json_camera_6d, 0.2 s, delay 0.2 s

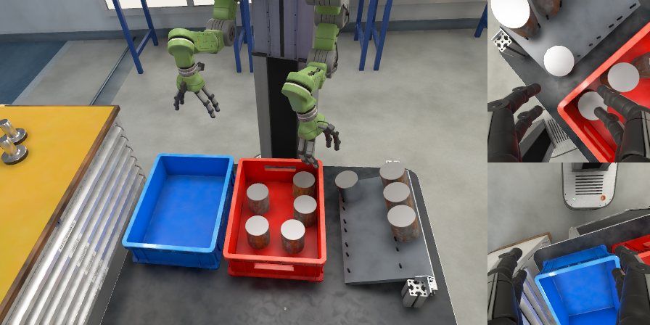R -169 -197 1294, 10 68 73, 91 23 -34, 126, tips 18 -74 147, 18 74 147, -18 74 147, -18 -74 147. L 253 -27 1160, 39 75 54, -75 60 -29, 79, tips 18 47 147, 18 -47 147, -18 -47 147, -18 47 147. Base. Camera 1798, -10 -68 -73
{"right": {"position": [-0.169, -0.197, 1.294], "rotation": [0.396, -0.696, 0.598, 0.913, 0.231, -0.336], "gripper": 0.126, "thumb": [0.018, -0.074, 0.147], "index": [0.018, 0.074, 0.147], "middle": [-0.018, 0.074, 0.147], "ring": [-0.018, -0.074, 0.147]}, "left": {"position": [0.253, -0.027, 1.160], "rotation": [0.539, 0.290, -0.791, -0.746, 0.600, -0.288], "gripper": 0.079, "thumb": [0.018, 0.047, 0.147], "index": [0.018, -0.047, 0.147], "middle": [-0.018, -0.047, 0.147], "ring": [-0.018, 0.047, 0.147]}, "base": [0.000, 0.000, 0.000]}

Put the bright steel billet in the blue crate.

{"right": {"position": [-0.169, -0.197, 1.295], "rotation": [0.396, -0.696, 0.599, 0.913, 0.231, -0.336], "gripper": 0.126, "thumb": [0.018, -0.074, 0.147], "index": [0.018, 0.074, 0.147], "middle": [-0.018, 0.074, 0.147], "ring": [-0.018, -0.074, 0.147]}, "left": {"position": [0.286, -0.010, 1.152], "rotation": [0.690, 0.058, -0.722, -0.539, 0.707, -0.458], "gripper": 0.079, "thumb": [0.018, 0.047, 0.147], "index": [0.018, -0.048, 0.146], "middle": [-0.018, -0.048, 0.146], "ring": [-0.018, 0.048, 0.146]}, "base": [0.000, 0.000, 0.000]}
